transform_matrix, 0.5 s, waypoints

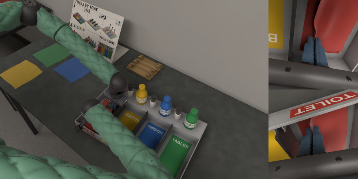R 537 -212 27, 16 18 -97, -9 98 17, 3. L 675 -201 24, -2 17 -99, -9 98 17, 2. Base. Camera 207 -701 922, 52 41 -75, 62 -79 0
right matrix: -0.983 -0.093 0.160 0.537 -0.063 0.981 0.184 -0.212 -0.174 0.171 -0.970 0.027; gripper: 0.003
left matrix: -0.996 -0.092 -0.022 0.675 -0.094 0.981 0.170 -0.201 0.006 0.171 -0.985 0.024; gripper: 0.002
base: 0.000 0.000 0.000

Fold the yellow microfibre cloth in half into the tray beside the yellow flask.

right gripper: 0.022
left matrix: -0.996 -0.092 -0.021 0.675 -0.094 0.980 0.173 -0.201 0.004 0.174 -0.985 0.024; gripper: 0.023
